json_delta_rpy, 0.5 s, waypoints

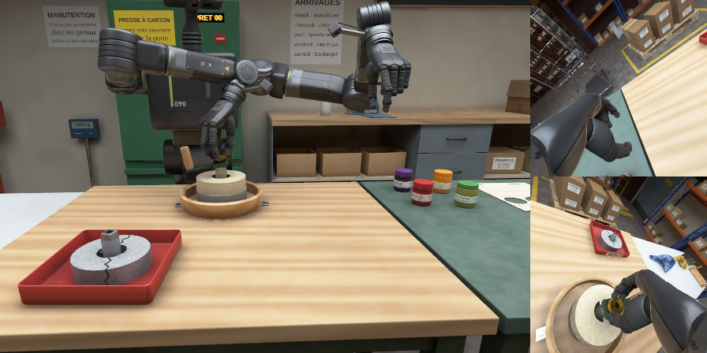R 345 87 143, 0 0 -100, 67 -74 0, 25, tips 15 24 125, 24 63 126, 7 65 126, -11 43 56, -22 42 51. L 470 451 272, 0 0 -100, -100 0 0, 33, tips 15 -13 124, 15 -80 125, 6 -43 74, -10 -41 66, -21 -39 60. Camera 1224 105 326, -96 11 -27, 11 99 0

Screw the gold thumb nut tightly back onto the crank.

{"right": {"position": {"x": 0.0, "y": -0.2, "z": -1.0}, "rotation": {"roll": 0.0, "pitch": 0.3, "yaw": 52.3}, "grip": 0.45, "thumb": {"thumb_x": -0.5, "thumb_y": -8.0, "thumb_z": -0.9}, "index": {"index_x": -0.5, "index_y": 11.5, "index_z": -0.9}, "middle": {"middle_x": 0.0, "middle_y": 9.7, "middle_z": -1.0}, "ring": {"ring_x": 0.0, "ring_y": -1.5, "ring_z": 4.0}, "little": {"little_x": 0.0, "little_y": -1.5, "little_z": 3.0}}, "left": {"position": {"x": -0.3, "y": -0.2, "z": 0.2}, "thumb": {"thumb_x": -0.1, "thumb_y": -0.1, "thumb_z": 0.0}, "index": {"index_x": 0.0, "index_y": -0.2, "index_z": 0.0}, "middle": {"middle_x": 0.0, "middle_y": -0.7, "middle_z": -0.6}, "ring": {"ring_x": 0.0, "ring_y": 0.1, "ring_z": -0.8}, "little": {"little_x": 0.3, "little_y": 0.1, "little_z": -0.6}}}
